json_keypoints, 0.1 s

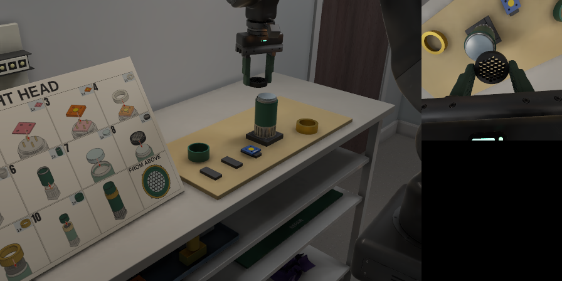R 586 -177 179, 0 0 -100, 50 87 1, 52. Base. Camera -36 760 560, 57 -69 -45, -77 -64 0
{"arm": {"points": [585.8, -177.9, 299.0, 568.3, -208.7, 178.9, 603.9, -146.2, 179.2]}, "base": [0.0, 0.0, 0.000]}

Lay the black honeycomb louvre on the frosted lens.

{"arm": {"points": [562.0, -182.8, 290.7, 547.1, -212.6, 170.7, 576.5, -153.1, 170.7]}, "base": [0.0, 0.1, 0.000]}
